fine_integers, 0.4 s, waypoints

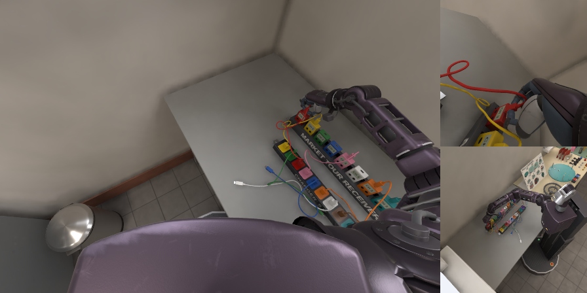R 535 -326 905, 8 -3 -100, 87 49 5, 3, tips 15 27 91, 15 48 92, 5 37 53, -8 36 47, -18 35 42. Base. Head 0 63. Camera 114 -3 1435, 45 0 -89, 0 -100 0
53454,-32564,90480,15500,26399,253,308,1470,2689,9102,1535,4787,9235,545,3727,5311,-821,3583,4688,-1833,3487,4241,0,0,0,-6,10989

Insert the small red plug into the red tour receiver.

53487,-32444,91215,15538,26489,356,0,1541,3697,8655,1716,3797,8657,548,3729,5303,-833,3606,4748,-1809,3489,4230,50,21,0,15,10978
